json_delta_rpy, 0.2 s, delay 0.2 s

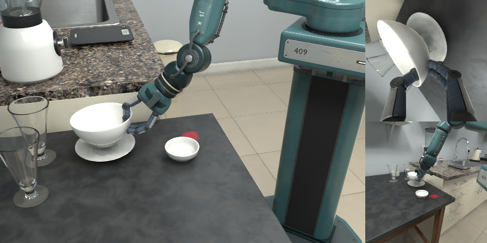R 465 -343 87, 39 -56 -73, -17 74 -65, 3, tips 0 -8 121, 10 8 122, -10 10 123. Camera 1064 180 565, -73 -45 -51, -53 85 0

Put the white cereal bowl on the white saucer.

{"arm": {"position": {"x": -0.1, "y": 0.1, "z": -9.1}, "rotation": {"roll": -0.6, "pitch": -0.1, "yaw": 0.0}, "grip": 0.00}}
